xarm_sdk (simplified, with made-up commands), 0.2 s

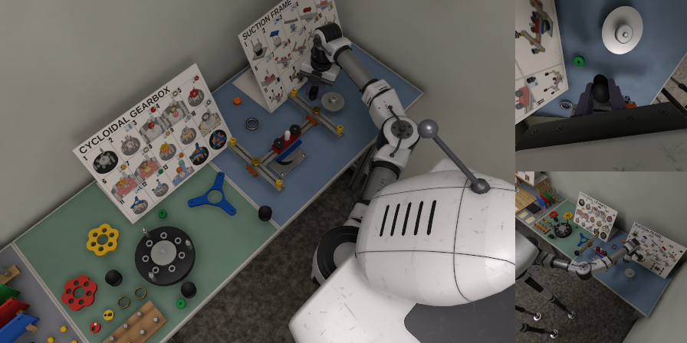R 683 -445 116, -4 11 -99, -93 -36 0, 25. Base. Camera 215 293 1227, 31 -33 -89, -70 -71 1
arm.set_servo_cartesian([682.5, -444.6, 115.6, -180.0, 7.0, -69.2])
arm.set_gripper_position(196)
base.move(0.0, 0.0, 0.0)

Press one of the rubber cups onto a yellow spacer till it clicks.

arm.set_servo_cartesian([687.5, -444.5, 169.6, -180.0, 7.0, -70.2])
arm.set_gripper_position(0)
